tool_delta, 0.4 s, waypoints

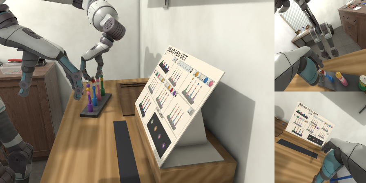R -225 193 499, 0 100 0, 100 0 -1, 119, tips 21 -14 152, 30 130 154, 6 130 155. L -223 305 987, -1 100 2, 89 0 46, 21, tips 21 -37 153, 34 -79 155, 9 -79 154. Base. Camera 482, 0 37 93, 100 1 0

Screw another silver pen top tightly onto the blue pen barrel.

R500500500t500500500i500500500 L502499500501499407501t500500500m500500500 B500500500
